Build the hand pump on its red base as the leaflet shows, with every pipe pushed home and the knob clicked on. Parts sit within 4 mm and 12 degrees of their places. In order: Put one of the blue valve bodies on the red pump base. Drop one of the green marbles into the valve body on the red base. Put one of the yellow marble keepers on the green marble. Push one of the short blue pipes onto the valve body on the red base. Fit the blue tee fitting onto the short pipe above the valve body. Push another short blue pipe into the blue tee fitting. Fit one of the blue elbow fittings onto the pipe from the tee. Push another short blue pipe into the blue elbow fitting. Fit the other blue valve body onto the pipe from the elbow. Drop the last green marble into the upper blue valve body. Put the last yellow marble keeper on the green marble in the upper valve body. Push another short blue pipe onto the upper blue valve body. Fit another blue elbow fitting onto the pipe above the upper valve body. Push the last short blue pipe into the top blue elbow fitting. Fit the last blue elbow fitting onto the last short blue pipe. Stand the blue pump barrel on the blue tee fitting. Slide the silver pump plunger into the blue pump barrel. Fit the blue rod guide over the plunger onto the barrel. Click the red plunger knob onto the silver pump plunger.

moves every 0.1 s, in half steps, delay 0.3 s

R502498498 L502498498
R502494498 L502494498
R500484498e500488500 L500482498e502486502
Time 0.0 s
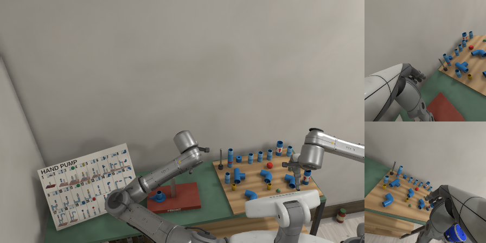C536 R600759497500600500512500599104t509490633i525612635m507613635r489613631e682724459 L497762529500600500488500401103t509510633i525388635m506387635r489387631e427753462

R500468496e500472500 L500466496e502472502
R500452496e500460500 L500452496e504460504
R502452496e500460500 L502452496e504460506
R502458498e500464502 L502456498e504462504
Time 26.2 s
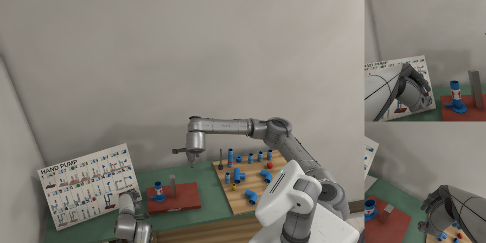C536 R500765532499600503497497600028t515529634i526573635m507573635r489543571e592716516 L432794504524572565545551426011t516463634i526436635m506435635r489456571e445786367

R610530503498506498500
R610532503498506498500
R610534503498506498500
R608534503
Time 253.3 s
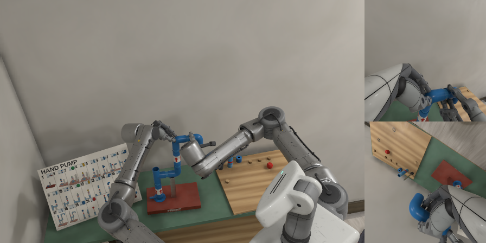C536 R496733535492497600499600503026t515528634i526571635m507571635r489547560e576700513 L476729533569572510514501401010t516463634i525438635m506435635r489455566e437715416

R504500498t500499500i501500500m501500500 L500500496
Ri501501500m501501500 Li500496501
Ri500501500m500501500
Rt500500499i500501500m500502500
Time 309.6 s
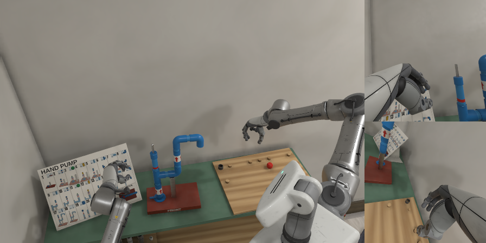C536 R575771572500600500421500561045t514520634i526581635m507582635r489544571e650683498 L424753507535565568536557426021t515468634i525430636m506431635r489456571e421752368

R562584518
R556588516
R546588513e483560524
R532584509
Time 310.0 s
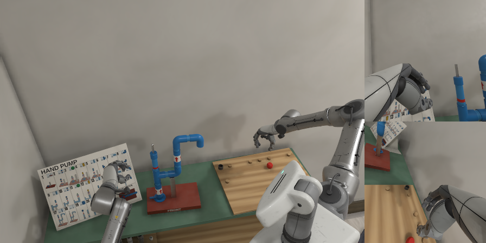C536 R590789577500600500421500561045t514520634i526581635m507582635r489544571e650692500 L425753508535565568536557426021t515468634i525430636m506431635r489456571e421752368

R518568504
R508550498
R502524496
hold
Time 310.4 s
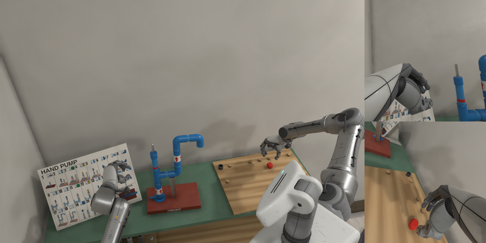C536 R599807580500600500421500561045t514520634i526581635m507582635r489544571e649704503 L425753508535565568536557426021t515468634i525430636m506431635r489456571e421752368

R500496498
hold
R498500498
R496510498498500500500
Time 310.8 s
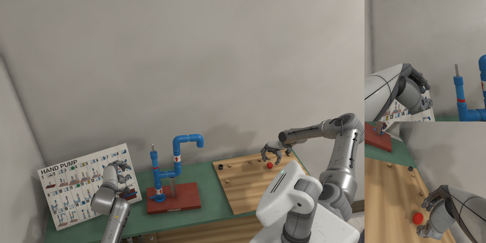C536 R599813580500600500421500561045t514520634i526581635m507582635r489544571e648706504 L425753508535565568536557426021t515468634i525430636m506431635r489456571e421752368

R494522496498498500500
R494530496
R498530496
R500518496
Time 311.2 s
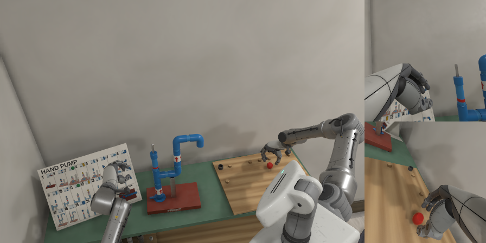C536 R599814580500600500421500561045t514520634i526581635m507582635r489544571e647709505 L425753507535565568536557426021t515468634i525430636m506431635r489456571e421752368

R500506496
R500498498
hold
R500498498
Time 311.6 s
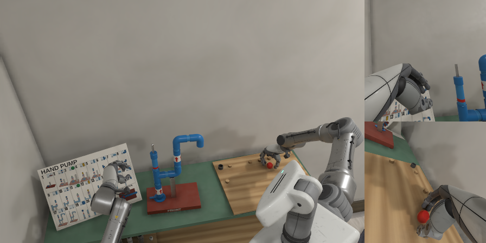C536 R599820580500600499420500560045t514520634i526581635m507582635r489544571e646712505 L425753508535565568536557426021t515468634i525430636m506431635r489456571e421752368

hold
hold
hold
R498496496
R496494496
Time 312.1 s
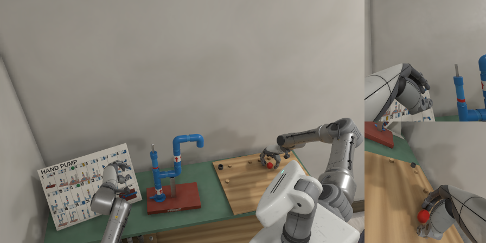C536 R599820580500600500420500560045t514520634i526581635m507582635r489544571e646713505 L425753508535565568536557426021t515468634i525430636m506431635r489456571e421752368

R496494498
hold
hold
hold
Rt501504500i499497500m500496500
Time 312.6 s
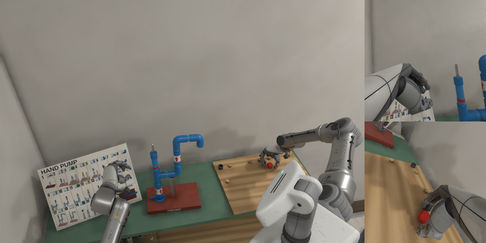C536 R598820580500600500420500560045t514520634i526581635m507582635r489544571e646712505 L425753507535565568536557426021t515468634i525430636m506431635r489456571e421752368

Rt501506500i499495500m500495500
Rm500495500
Rt501505500i500495500m500495500
Rt501505500i500495500m500495500
Rt501505500i500495500m500495500
Rt501505500i500495500m500495500
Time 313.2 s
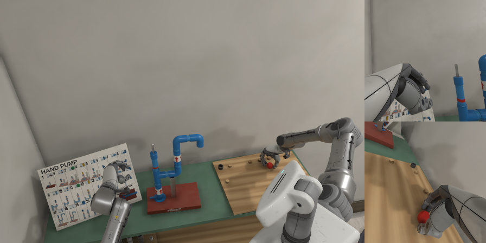C536 R598820580500600500420500560035t514525634i525577635m507577635r489544571e646712505 L425753508535565568536557426021t515468634i525430636m506431635r489456571e421752368

Rt500500499i500495500m500499500
Rt500505499i500498500m500497499
Rt502519495i499493498m500492497r500500498
Rt503531490i498488496m499486495r500500497
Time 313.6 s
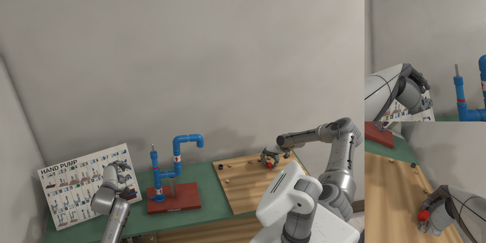C536 R598820580500600500420500560027t515529635i525571636m507572636r489544571e646712505 L425753507535565568536557426021t515468634i525430636m506431635r489456571e421752368

Rt502525492i499489496m499488495r500500497
R498492496t502524492i498488496m499487495r500500497
R498478496t502524492r500500497
R498462494t502524492r500500497
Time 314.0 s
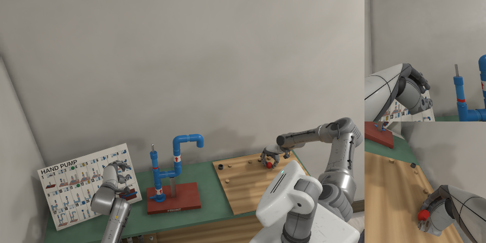C536 R598820580500600500420500560023t515531634i525571635m506571636r489544568e646712505 L425753508535565568536557426021t515468634i525430636m506431635r489456571e421752368

R494448488500496498500t502524492r500501497e502464498
R487434476500490500500t502524492r500501497e506450492
R473420457500488500500t502526491i499487496m500487495r500501497e516438482
R464414441500486500500t502526491r500501497e521436479
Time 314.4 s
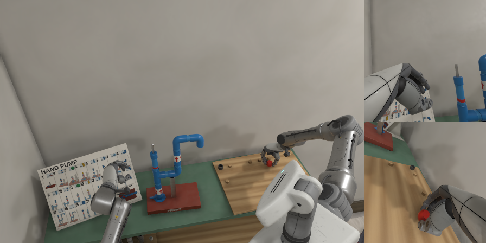C536 R598813579501600500419501559023t515531634i525571635m506571635r489544565e647707504 L425753508535565568536557426021t515468634i525430636m506431635r489456571e421752368

R456416433500482500500t502529489i498486495m500485494
R450420431500480500500t503532488i498484495m500484494r500501498
R444426428498478500500t503533487m499483493r500501499
R440428428498478500500t503533487i498484495
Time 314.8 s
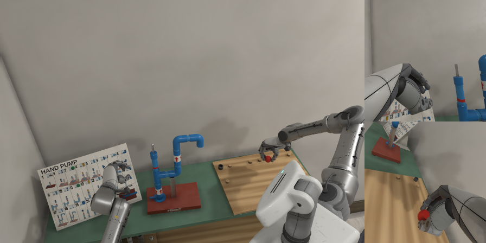C536 R591797569500600501414500551023t515531634i526570635m507571635r489545561e652693499 L425752507535565568536557426021t515468634i525430636m506431635r489456571e421752368

R438430428498478500500t503533487
R434430430500476500500t503533487e502476490
R432430432500474500500t503533487
R428432434498474500500t503533487
